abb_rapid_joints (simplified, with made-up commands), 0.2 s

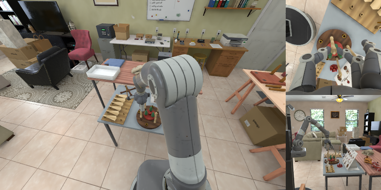R joints -34 22 -15 110 -7 52 -12, 547 184 212, 7 1 -100, 97 23 7, 12, tips 0 -18 175, 30 95 176, 0 18 177, -30 95 176. Torso joints 750. Base. Head 1 44. Camera 22 159 863, 71 1 -70, 2 -100 0
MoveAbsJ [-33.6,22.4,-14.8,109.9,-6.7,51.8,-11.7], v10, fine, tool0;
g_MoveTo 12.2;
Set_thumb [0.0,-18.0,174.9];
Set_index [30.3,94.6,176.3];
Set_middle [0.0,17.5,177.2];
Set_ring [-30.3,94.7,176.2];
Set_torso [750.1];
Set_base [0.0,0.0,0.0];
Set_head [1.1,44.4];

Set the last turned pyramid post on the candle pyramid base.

MoveAbsJ [-33.0,23.2,-14.2,110.9,-5.0,48.8,-11.7], v80, fine, tool0;
g_MoveTo 0.4;
Set_thumb [0.0,4.7,164.0];
Set_index [30.3,94.0,175.9];
Set_middle [0.0,-18.4,158.1];
Set_ring [-30.3,94.4,176.4];
